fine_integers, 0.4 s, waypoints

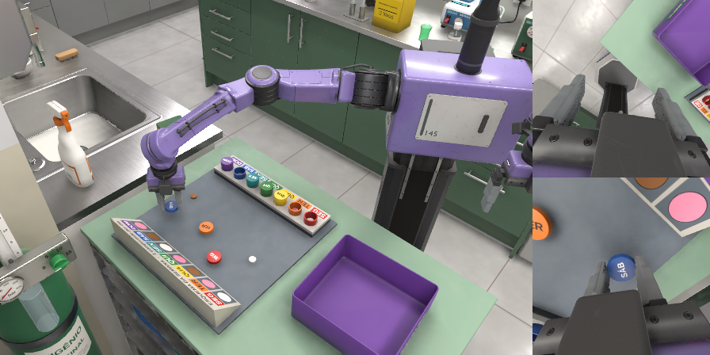R 360 -747 938, -1 0 -100, 27 -96 0, 37. L 488 44 1206, 0 0 -100, 0 -100 0, 94. Base. Camera 1191 -340 1845, -73 -12 -67, -17 98 1
36045,-74717,93786,-31081,-4319,101,3710,48763,4390,120551,-31413,-1,1,9400,0,0,0

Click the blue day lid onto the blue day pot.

30167,-69225,97845,-31097,-4319,94,2923,48704,4439,120572,-31419,0,-14,9400,15,-1,-5
